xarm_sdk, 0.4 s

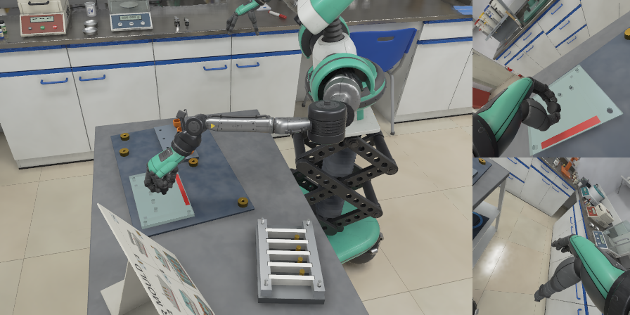R 390 -308 206, 0 0 -100, 100 0 0, 96, tips 15 -12 123, 21 106 124, 4 106 125, -13 107 122, -28 104 102. L 606 500 59, 0 0 -100, -92 -38 0, 20, tips 16 -28 124, 23 -63 125, 7 -63 125, -9 -41 58, -19 -35 58. Base. Camera 398 1369 844, 0 -79 -61, -100 -2 3
right.set_servo_cartesian([390.3, -308.3, 206.3, -179.9, 0.0, 90.0])
right.set_gripper_position(850)
right.move_thumb(15.0, -12.0, 123.1)
right.move_index(21.1, 105.6, 124.2)
right.move_middle(4.0, 106.3, 125.3)
right.move_ring(-12.5, 106.7, 121.6)
right.move_little(-28.1, 104.4, 102.2)
left.set_servo_cartesian([605.7, 499.5, 59.2, -179.9, -0.2, -67.5])
left.set_gripper_position(178)
left.move_thumb(15.6, -28.0, 124.2)
left.move_index(23.4, -62.8, 125.4)
left.move_middle(6.8, -63.4, 125.1)
left.move_ring(-9.5, -40.9, 58.4)
left.move_little(-18.9, -35.3, 58.0)
base.move(0.0, 0.0, 0.0)

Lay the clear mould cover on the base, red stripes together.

right.set_servo_cartesian([390.1, -308.7, 206.4, -180.0, 0.0, 90.0])
left.set_servo_cartesian([567.4, 522.3, 89.3, -180.0, -0.2, -69.9])
left.set_gripper_position(41)
left.move_thumb(17.7, -52.7, 116.0)
left.move_index(21.4, -50.4, 121.2)
left.move_middle(6.1, -51.4, 119.9)
left.move_ring(-9.7, -40.1, 58.6)
left.move_little(-17.9, -35.4, 58.4)
